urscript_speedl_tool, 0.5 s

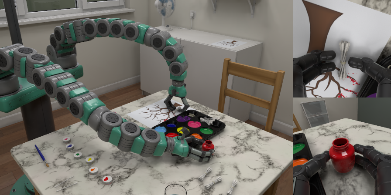R 231 620 854, 95 24 20, 19 7 -98, 41, tips 0 -29 145, 12 28 147, -12 30 147. L 152 649 1212, 0 100 0, 82 0 -57, 20, tips 0 19 129, 12 -18 130, -12 -18 130. Camera 1389, 0 43 90, 100 0 0

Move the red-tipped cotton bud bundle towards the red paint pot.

speedl(in_tool([0.000, 0.000, 0.000, 0.00, 0.00, 0.00]), a=5) # right
rq_move(202) # right
set_thumb([0.000, 0.000, 0.000]) # right
set_index([0.000, 0.000, 0.000]) # right
set_middle([0.000, 0.000, 0.000]) # right
speedl(in_tool([0.000, 0.000, 0.000, 0.00, 0.00, 0.00]), a=5) # left
rq_move(237) # left
set_thumb([0.000, -0.013, 0.001]) # left
set_index([0.000, 0.013, 0.000]) # left
set_middle([0.000, 0.013, 0.000]) # left
